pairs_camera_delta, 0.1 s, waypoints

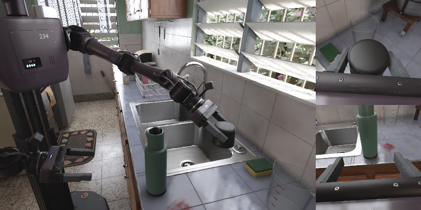R -216 185 587, 94 13 32, 25 39 -89, 100. L 229 91 626, 71 67 -22, -55 34 -76, 71. Camera 569, 0 -92 -40

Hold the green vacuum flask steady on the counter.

R: position x=+87 y=+18 z=+33 rotation rx=-0.2 ry=-0.2 rz=+0.6 | L: position x=-59 y=-64 z=-16 rotation rx=+0.1 ry=+1.1 rz=+0.5 grip=-10
